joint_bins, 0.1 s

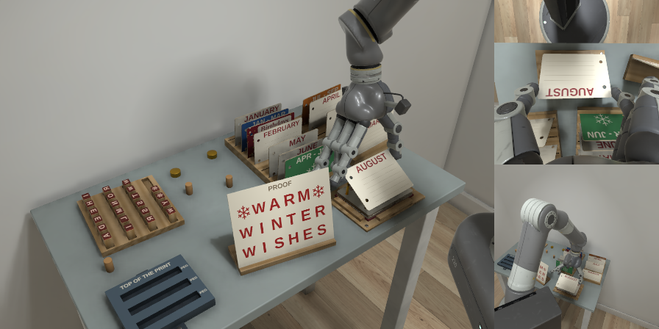R joints 59 21 -5 118 -15 65 -117, 240 -352 91, -11 22 -97, 83 56 3, 133, tips 0 -81 176, 30 117 163, 0 75 178, -30 113 167. Torso joints 699. Base. Camera 445 464 692, 5 -80 -60, -100 -4 -2

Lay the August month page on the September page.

127 133 128 127 128 124 131 198 128 128 128 128 128 128 128 128 128 128 128 128 128 128 128 128
